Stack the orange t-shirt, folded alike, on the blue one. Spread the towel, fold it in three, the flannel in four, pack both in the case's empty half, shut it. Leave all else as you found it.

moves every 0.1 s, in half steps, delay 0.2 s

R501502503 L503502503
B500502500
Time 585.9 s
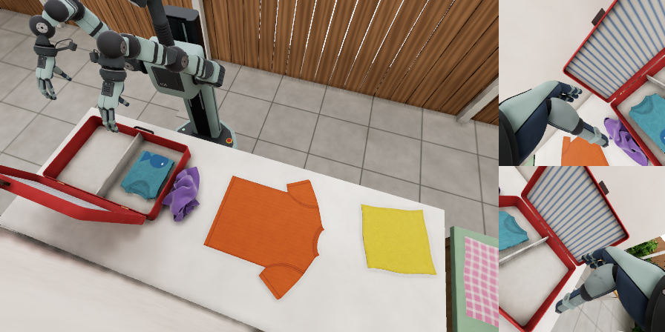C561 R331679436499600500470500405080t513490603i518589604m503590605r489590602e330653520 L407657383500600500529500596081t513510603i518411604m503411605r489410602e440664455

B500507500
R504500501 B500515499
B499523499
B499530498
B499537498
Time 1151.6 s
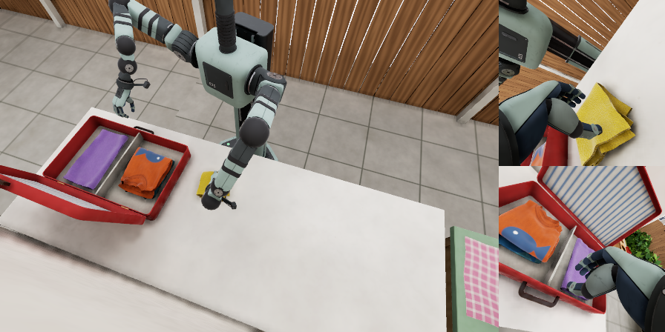C561 R376722442500600500442500418024t513521604i518558606m503558605r489558602e378655525 L475755370488597521480519404056t512495604i518427606m503427605r489426602e509661370

L502504501499518502500
L502504501499518502500
L501504503501516503500
L501506503501516503500
L502506501499514502500e472506509
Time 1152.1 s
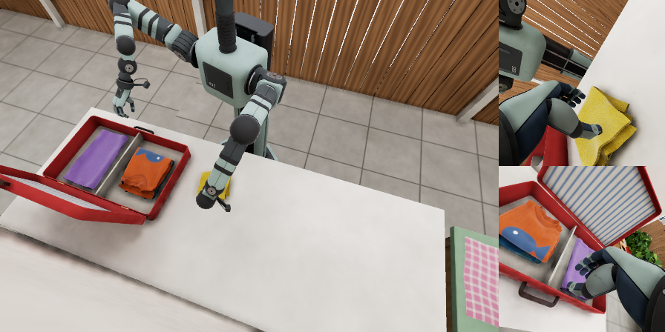C561 R376722442500600500442500418024t513521604i518558606m503558605r489558602e378655525 L475755370490597523464518409056t512495604i518427606m503427605r489426602e503661372

L500504500499514502500
L501504503500514500500
L501504503501512503500
L502506501501510503500
L502506501499510502500
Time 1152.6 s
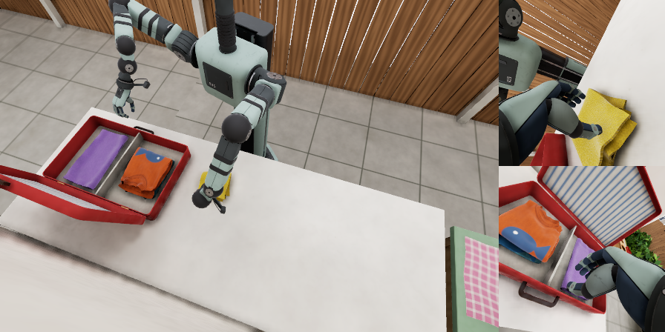C561 R376722442500600500442500418024t513521604i518558606m503558605r489558602e378655525 L475756370491596525453518414056t512495604i518427606m503427605r489426602e497662374

L501506503500510500500
L501504503500510500500
L502506501500508500500
L502506501499508502500
L502506501499506502500
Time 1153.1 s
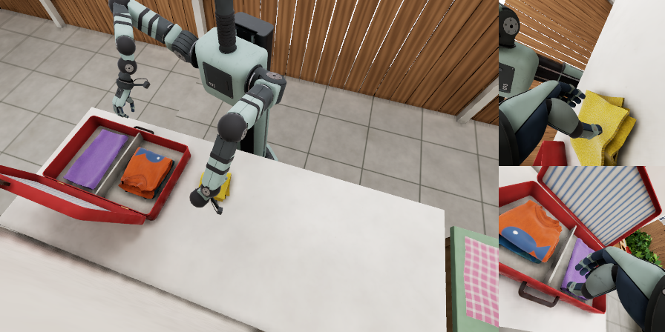C561 R376722442500600500442499418024t513521604i518558606m503558605r489558602e378655525 L475757370493596526445518418056t512495604i518427606m503427605r489426602e494663376

L502506501499506502500e489514501
L502506501500504500500e491514501
L501506503500504500500e494510500
L501506503
L504508501500502500500
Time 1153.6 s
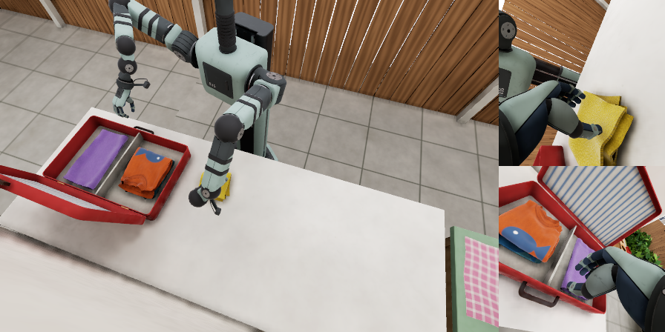C561 R376722442500600500442500418024t513521604i518558606m503558605r489558602e378656526 L475759370493596526441517421056t512495604i518427606m503427605r489426602e491665376

L502510501
L502512501
L502516501
L502520501
L502518501
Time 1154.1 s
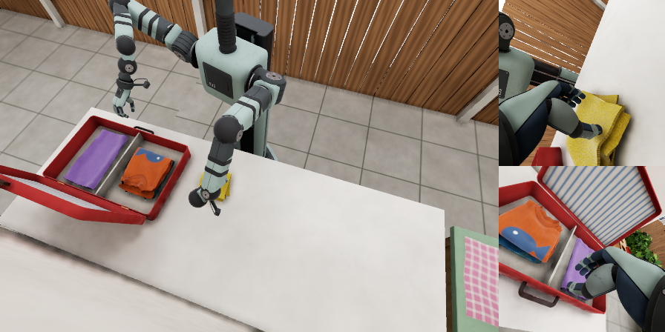C561 R376722442500600500442499418024t513521604i518558606m503558605r489558602e378655526 L475761370494596526441517422056t512495604i518427606m503427605r489426602e491668376

L502514501
hold
hold
hold
Lt501500500
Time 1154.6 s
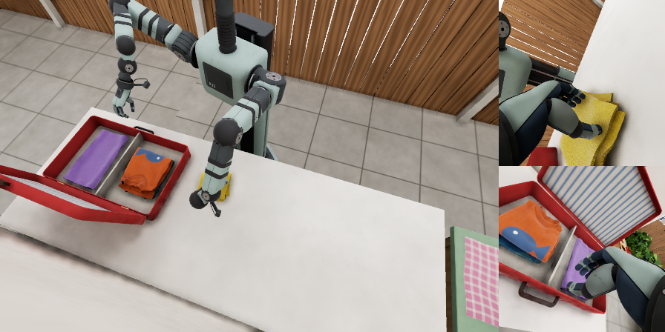C561 R376722442500600500442500418024t513521604i518558606m503558605r489558602e378655526 L475764370494596526441517422055t513495604i518427606m503427605r489426602e490670376

hold
L502502501
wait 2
L502510501
L502516501
L502518501
L502516501
Lt501502501
Lt502502501
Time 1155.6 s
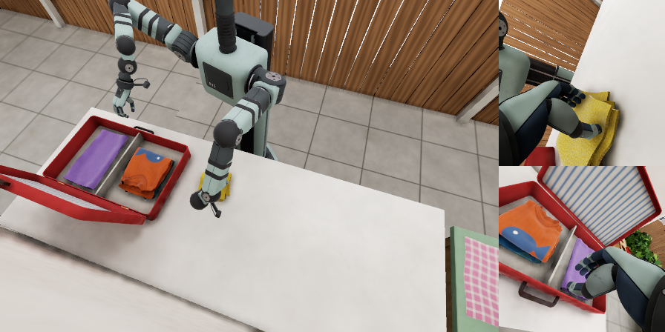C561 R376721442500600500442499418024t513521604i518558606m503558605r489558602e378655526 L475766370493596526440517421054t511493604i518427606m503427605r489426602e490672376

Lt502503501
Lt503503500
Lt503504500
L503502503501498498500
L503492503499494497500t504504500
L501482503497490497500t504504500
L501472503494488498500
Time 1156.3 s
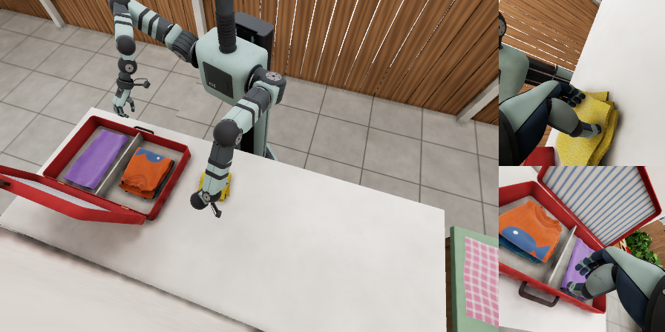C561 R376722442500600500442500418024t513521604i518558606m503558605r489558602e378655525 L475765370493597525441516421055t511494605i518427606m503427605r489426602e490670376

L503474503494486498500
L503480503497484497500t499499500
L502488501497482495500t498498500
L502494501497480495500
L502498501497478495500
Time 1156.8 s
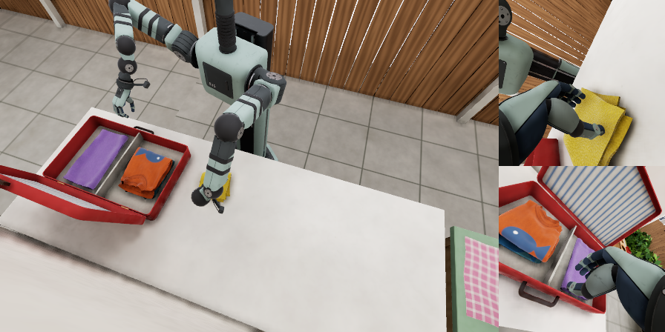C561 R376722442500600500442499418024t513521604i518558606m503558605r489558602e378655526 L475760371493598520452514413058t515497605i518427606m503427605r489426602e493663376

L501500503499478497500
L502500501499476497500
L502498501499476496500
L502498501499474496500
L501498503499472496500
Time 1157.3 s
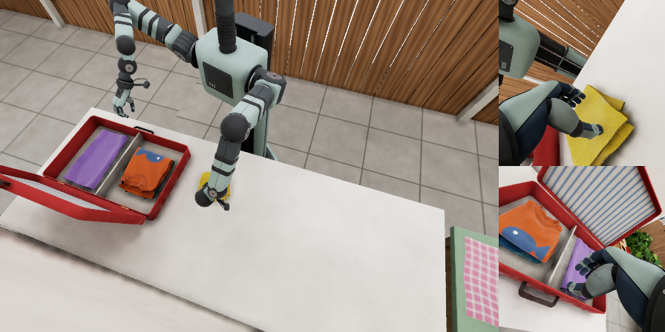C561 R376722442500600500442500418024t513521604i518558606m503558605r489558602e378655526 L475759370493598517471514405056t513496605i518427606m503427605r489426602e498662374

L502500501499472496500
L502500501499470496500
L502500501501470496500
L502500501501468496500
L504500501501468496500e525496494
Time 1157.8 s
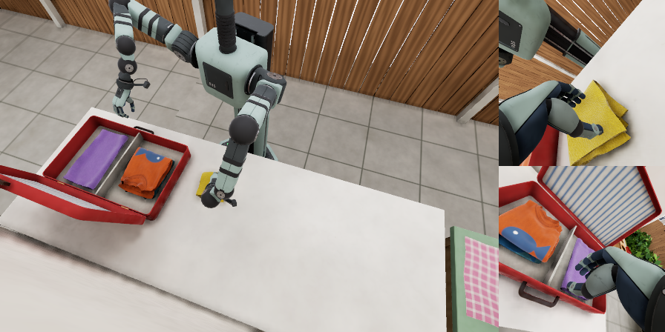C561 R376722442500600500442500418024t513521604i518558606m503558605r489558602e378655526 L475758370493599515497514401056t513496605i518427606m503427605r489426602e506661371

L502500501501468496500
L501500503501468496500
L502500501501466498500
L504500501501468498500
L502500501503468499500
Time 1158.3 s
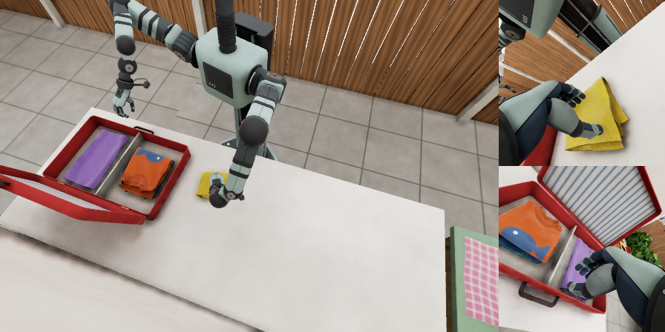C561 R376722442500600500442500418024t513521604i518558606m503558605r489558602e378655526 L475758370493599514526515405056t513496605i518427606m503427605r489426602e513660370

L502502501503466499500
L501502503503466499500
L502500501503468499500
L502500501503468499500
L504502501502468501500
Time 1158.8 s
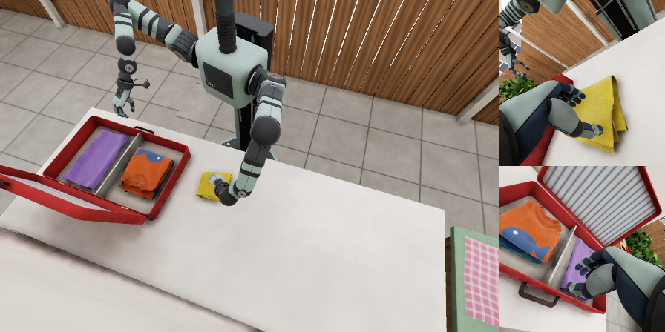C561 R376722442500600500442500418024t513521604i518558606m503558605r489558602e378655526 L475758370490599513553516417056t513496605i518427606m503427605r489426602e521658369

L501502503502468501500
L502502501501468503500
L502504501501468503500
L504506501501464503500
L501508503503464503500
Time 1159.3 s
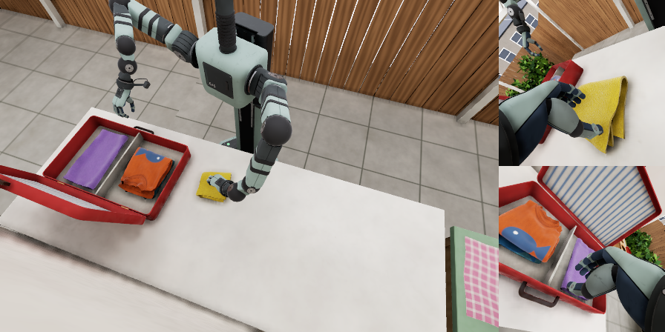C561 R376722442500600500442500418024t513521604i518558606m503558605r489558602e378655525 L475758370486598512575518436056t513496605i518427606m503427605r489426602e530658369

L501512503503472505500
L501516503501480504500
L502518501499490502500
L501520503
L502518501
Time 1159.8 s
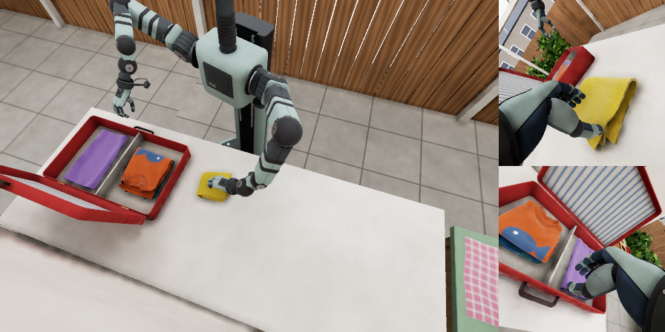C561 R376721442500600500442500418024t513521604i518558606m503558605r489558602e378655525 L476761370481598509588521457056t513496605i518427606m503427605r489426602e535660368

L501516503500500500500
hold
hold
L502502501
hold
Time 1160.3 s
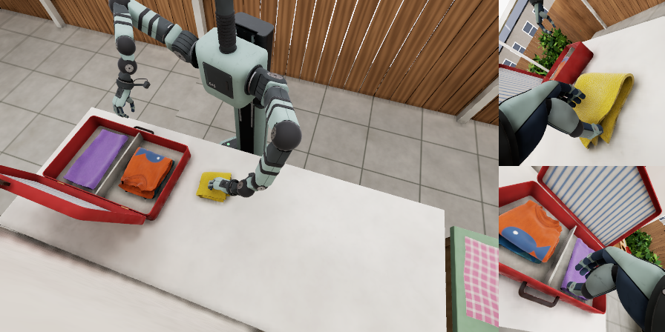C561 R376722442500600500442500418024t513521604i518558606m503558605r489558602e378655525 L476764370481598509588521457056t513496605i518427606m503427605r489426602e535662367

L502504501
L500508500
L499514502
L501516503
L502516501
L502510501
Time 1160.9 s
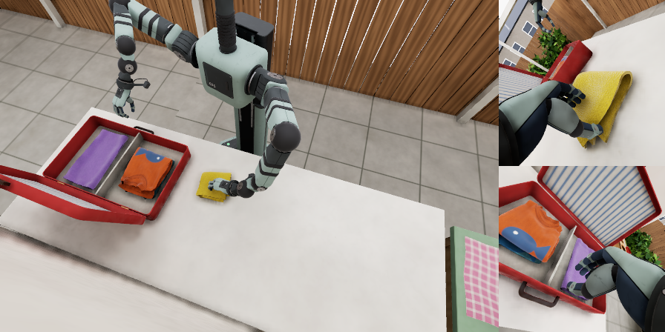C561 R376722442500600500442500418024t513521604i518558606m503558605r489558602e378655525 L475766370481598509588521457056t513496605i518427606m503427605r489426602e534664367

hold
Lt499499500
hold
Lm500502500r500501500
L499504502501500503500t500495500i500504500m500505500r500505500
L497504503503500505500
L495504503504500508500m500505500r500505500
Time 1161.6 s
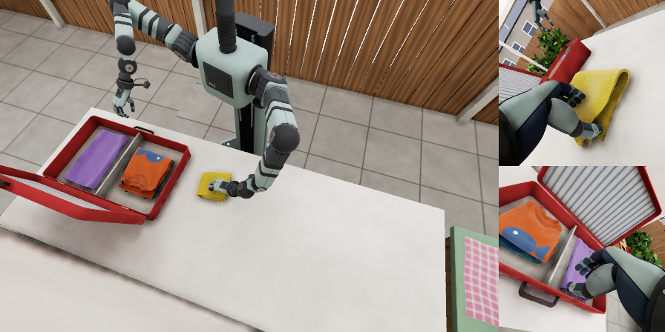C561 R376721442500600500442499418024t513521604i518558606m503558605r489558602e378655525 L475767370481598509588521457055t513495605i518427606m503428605r489427602e534665367

L495504503504500508500t500495500i500504500m500505500r500505500
L496502505504500508500i500504500m500505500r500505500
L496504505504500508500t500495500i500504500m500505500r500505500
L496504505504500508500t500496500i500505500m500505500r500505500
L496504505504500508500t500496500i500505500m500505500r500505500
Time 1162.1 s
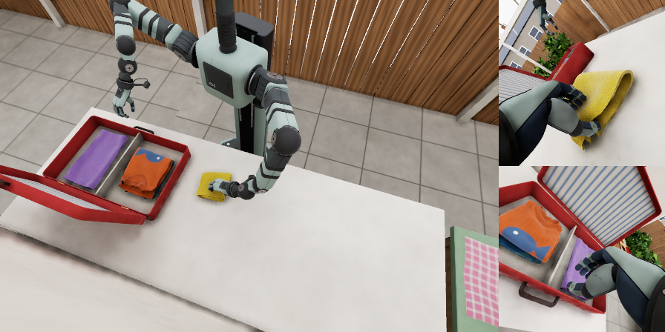C561 R376722442500600500442499418024t513521604i518558606m503558605r489558602e378655525 L474767371475596512586528458042t513489604i518433606m503435605r489435602e536668366

L494504504502500507500t500496500i500506500m500506500r500506500
L494504504502500507500t500496500i500506500m500506500r500506500
L494502504504500506500t500496500i500506500m500506500r500506500
L497502503504500506500t500496500i500506500m500506500r500506500
L497502503503500505500t500496500i500507499m500506499r500506500
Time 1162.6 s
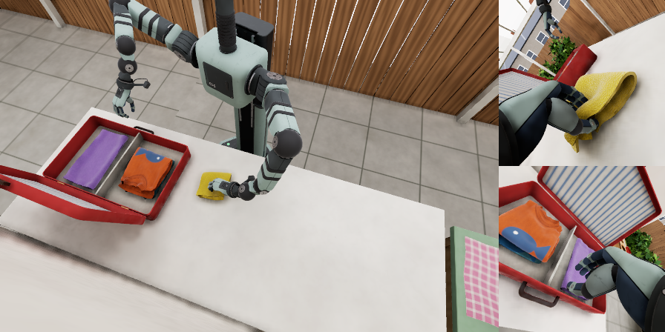C561 R376722442500600500442500418024t513521604i518558606m503558605r489558602e378655525 L472767372470594515585533459029t512484604i518441606m503442606r489443602e537671366

L496500505502500507500t500495500i500507499m500506499r500506500
L494500504t500495500i500506500m500506500r500506500
L495500503503500505500t500495500i500505500m500505500r500506500
L495500503503500505500t500494500i500505500m500505500r500506499
L496500505503500505500t500494500i500506500m500507500r500507499
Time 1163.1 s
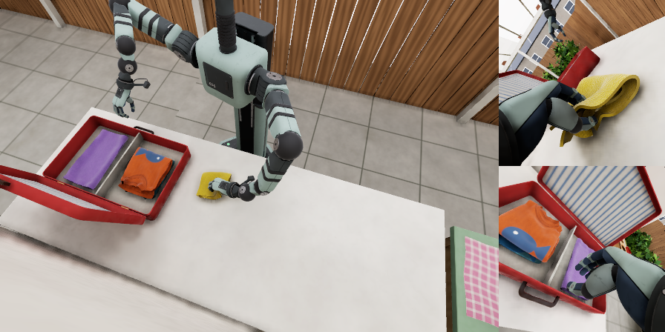C561 R376721442500600500442499418024t513521604i518558606m503558605r489558602e378655525 L471766372466592517583538460018t513480605i518449606m503449606r489451603e537673365

L496498505503500505500t500493499i500506499m500507499r500507499
L496498505503500505500t500497499i500507499m500507499
Li500508498m500508498r501506500
L499502502m501508499
Li499507498
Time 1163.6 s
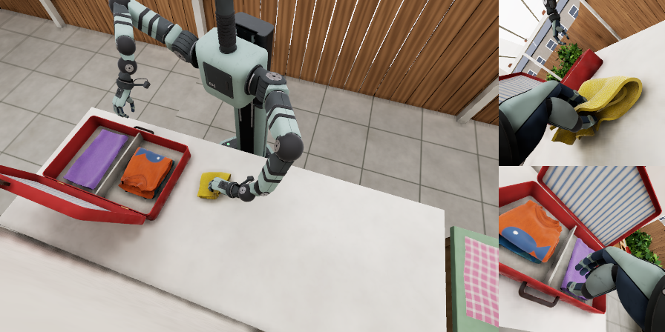C561 R376721442500600500442499418024t513521604i518558606m503558605r489558602e378655525 L470766373462591519582542461013t513481605i518455606m503455607r489458603e538675365

hold
Lm500503498
Lt500489498i499503499m500505497r500501499
Lt501481496i499507497m500507496
Lt501474493i499511495m501509495
Lt502473492i499512495m501510495
hold
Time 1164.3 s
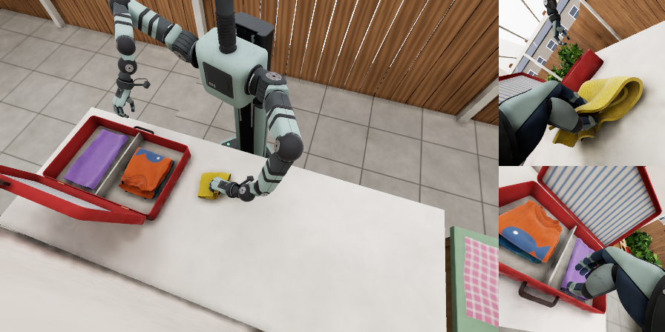C561 R376721442500600500442499418024t513521604i518558606m503558605r489558602e378655525 L470766373462591519582542461010t513481605i518458605m502458607r489460603e538675365

L500496500499500497500t501474492
L499486502497500495500t501472491i495511495e505478504
L497476503496500492500
L497470503494500492500i495511495
L495470503494500492500t501472491i496513494
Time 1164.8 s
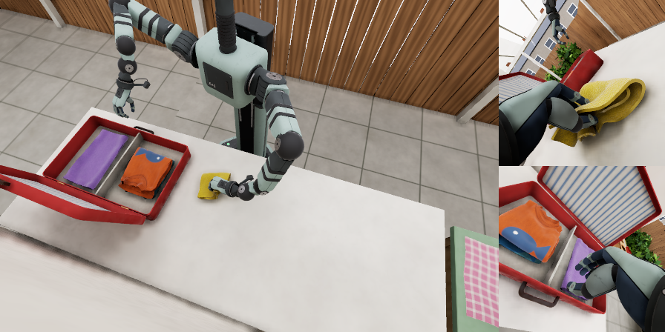C561 R376722442500600500442500418024t513521604i518558606m503558605r489558602e378655525 L469763373465592517583539460008t514480605i521459605m501459606r489461603e539671366

L494472504495500490500
L497478503
L499482502497500495500i501514494
L501492503
L501496503499500497500
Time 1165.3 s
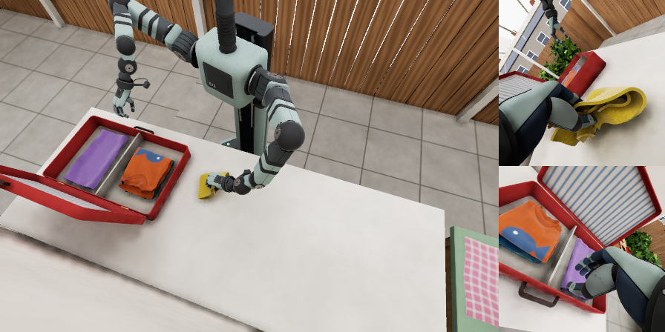C561 R376722442500600500442500418024t513521604i518558606m503558605r489558602e378655525 L468756374471595514585532459008t513479605i516458605m501459606r489461603e537662368

hold
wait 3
L500502500
hold
hold
hold
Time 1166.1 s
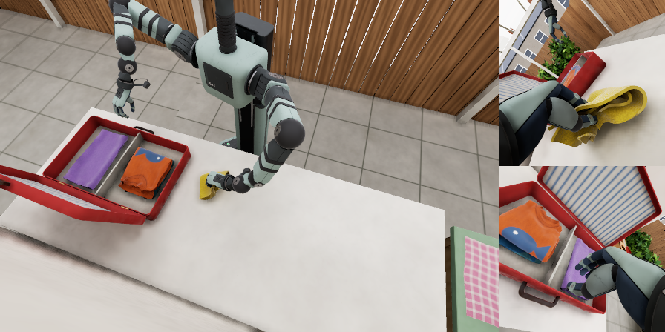C561 R376721442500600500442499418024t513521604i518558606m503558605r489558602e378655525 L468756374472595513586531459008t513480606i518459605m501459606r489461603e537661368

L501498503
L503482505
L503464505
L500446506499498497500
L497436508499496497500
L496434507497494497500
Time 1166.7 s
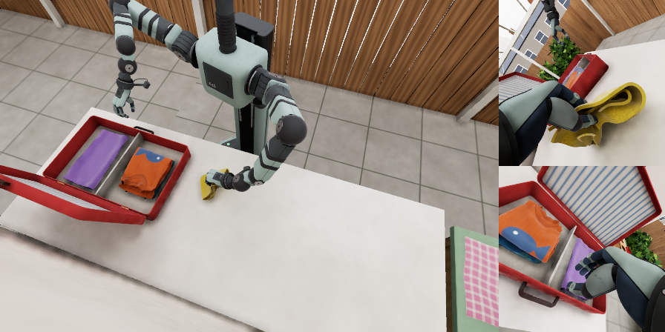C561 R376722442500600500442500418024t513521604i518558606m503558605r489558602e378655525 L468749374473595513586530459008t513480606i518459605m501459606r489461603e539655371

L494438504499492496500
L492442504499490496500
L488446504499488497500
L478446503499482497500
L466448501499474497500
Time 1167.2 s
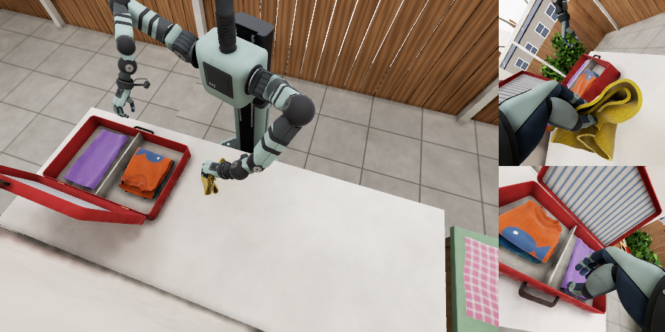C561 R376722442500600500442500418024t513521604i518558606m503558605r489558602e378655525 L466733375475596510590527466008t513480606i518459605m501459606r489461603e543643378

L454452497499468497500
L448456497501464498500
L444462496501464498500
L442468497499462497500
L444480498499464497500
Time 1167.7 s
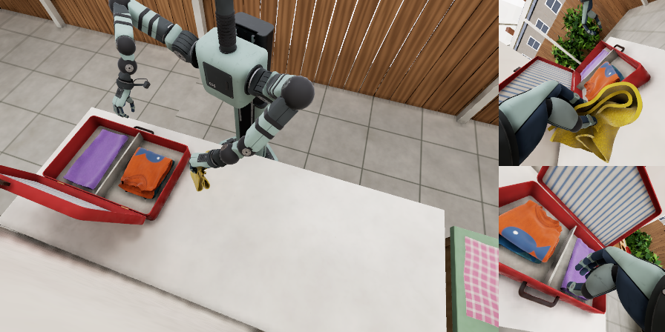C561 R376721442500600500442500418024t513521604i518558606m503558605r489558602e378655525 L454720374475597503597525492008t511480605i518459605m501459606r489461603e539633385

L443486500499466497500
L441492501500468500500
L441494501500470500500
L440496503501470498500e430486525
L438494502501470498500e426488532
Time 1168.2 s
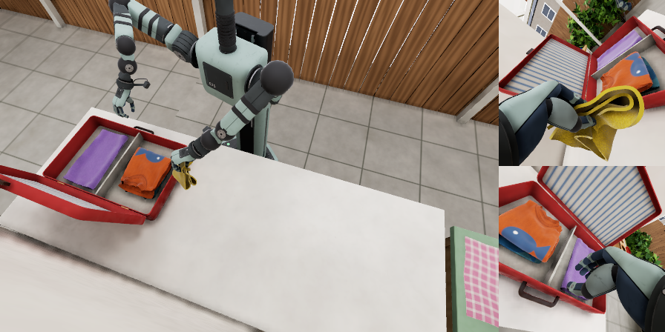C561 R376722442500600500442500418024t513521604i518558606m503558605r489558602e378655525 L439717374477597495595523521008t509480605i518460605m501459606r489460603e522627391

L434496503501470498500e420490538
L434496503501470498500
L437498504500472500500
L442500504500474500500
L454500504500480500500
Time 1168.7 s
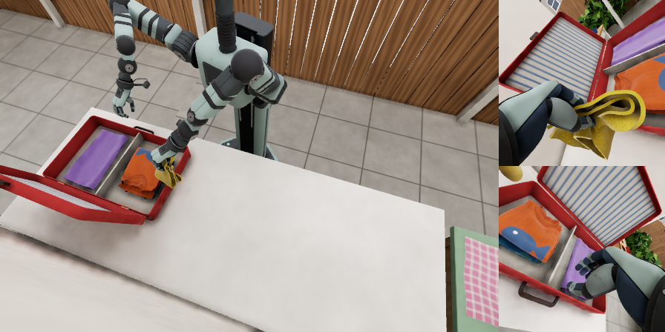C561 R376722442500600500442500418024t513521604i518558606m503558605r489558602e378655525 L422715374481598490587521545008t508480605i518460605m501459606r489460603e502625400

L467500504500486500500t507471491i498512494
L485500501
hold
L504500499500498500500
hold
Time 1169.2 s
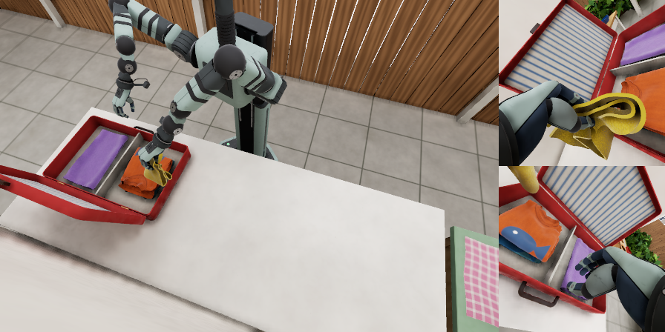C561 R376722442500600500442500418024t513521604i518558606m503558605r489558602e378655525 L414715374483598488582521554007t507480605i519460605m501459607r489459603e494627405

hold
hold
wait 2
B501498499
B505491495
B511481490
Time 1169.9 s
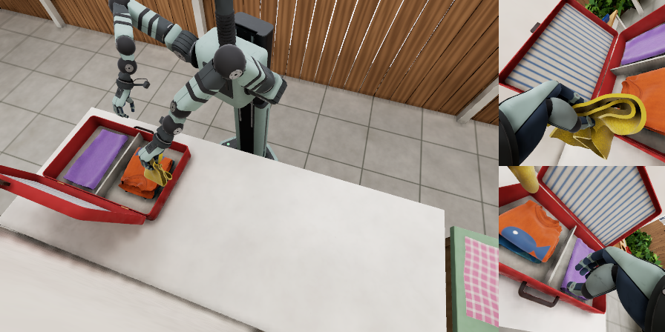C561 R376721442500600500442499418024t513521604i518558606m503558605r489558602e377655526 L414715374483598488581521554007t507480605i519461605m501459607r489459603e494627405

B517470484
R492506504501500498500 B522460479
B526452474
B529446471
B530443469
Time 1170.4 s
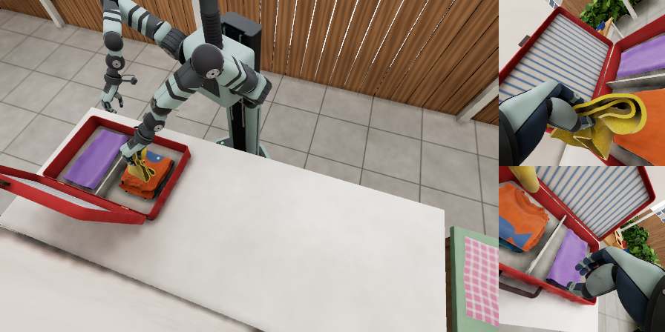C561 R355721452500600500437500422024t513521604i518558606m503558605r489558602e362655535 L388715382482598490585521549008t508480605i519460605m501459607r489459603e470627408

R502500501 B532440468
B531441469
B530444470
B527449473
B524456476
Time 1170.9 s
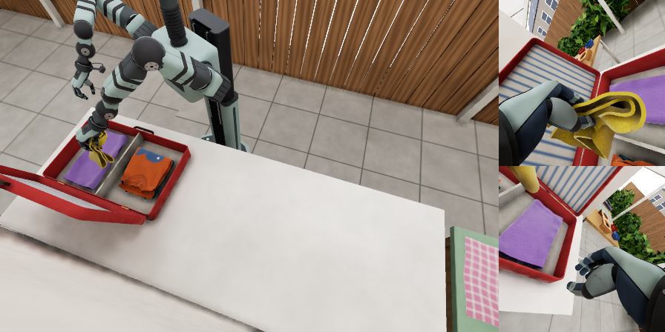C561 R318722473500600500429500430024t513521604i518558606m503558605r489558602e335655555 L343715400482598492590520539008t509480605i519460605m501459607r489459603e428627416

B520464481
L507500498 B515473485
B508485492
hold
hold
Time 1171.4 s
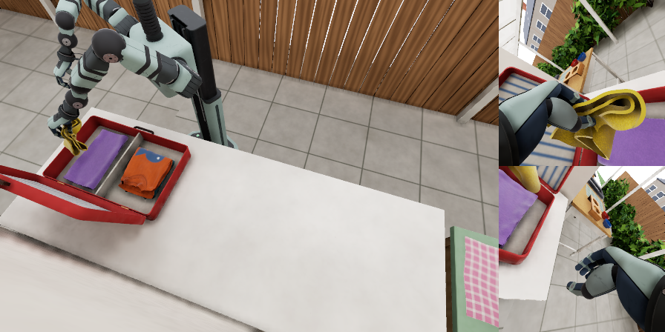C561 R298722487500600500424500434024t513521604i518558606m503558605r489558602e320655568 L319716412481598493592520534008t509480605i519460605m501459607r489459603e405627423

hold
hold
hold
hold
hold
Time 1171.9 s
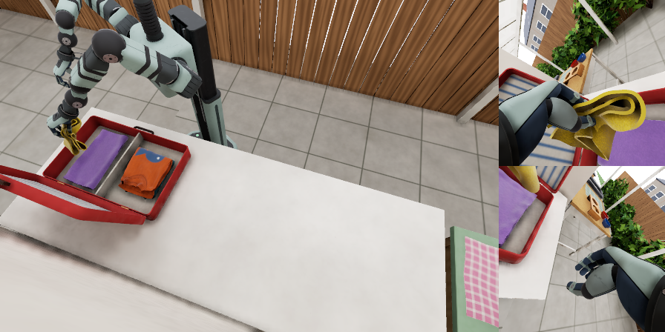C561 R299722487500600500425500434024t513521604i518558606m503558605r489558602e320655568 L319715412481598493592520534008t509480605i519460605m501459607r489459603e405627423

hold
hold
hold
L499508489
L499514478
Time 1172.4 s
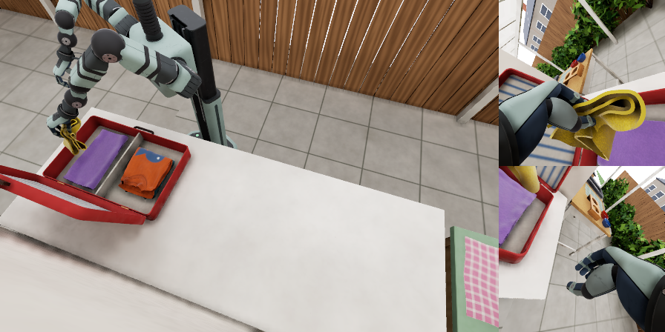C561 R299721487500600500425500434024t513521604i518558606m503558605r489558602e320655568 L320715412481598493592521534008t509480605i519460605m501459607r489459603e405627423

L498522468
L497528465
L499530464499500502500
L498530468
L499532470
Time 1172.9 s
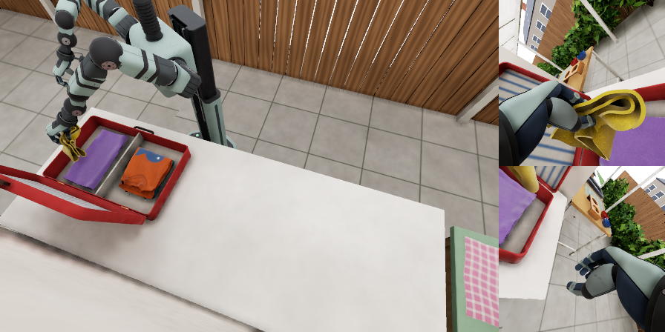C561 R299722487500600500425500434024t513521604i518558606m503558605r489558602e320655568 L318721405481598493592521533008t509480605i519460605m501459607r489459603e402631418

L501536473499500502500
L500536475
L501538479501500504500
L501538484
L503540484
